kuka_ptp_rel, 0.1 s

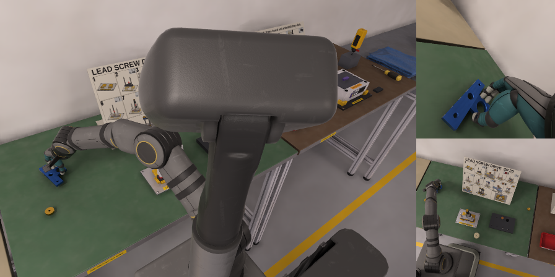R joints -11 47 20 73 -36 28 30, 619 243 26, 1 1 -100, 96 28 1, 30, tips 13 17 105, 20 59 105, 5 59 105. Torso joints 498. Base. Camera -172 283 788, 57 -49 -66, -59 -80 9

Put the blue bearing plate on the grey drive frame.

PTP_REL {A1 6.96, A2 -0.53, A3 5.67, A4 3.57, A5 1.78, A6 -0.72, A7 -7.99}
GRIP(15.2)
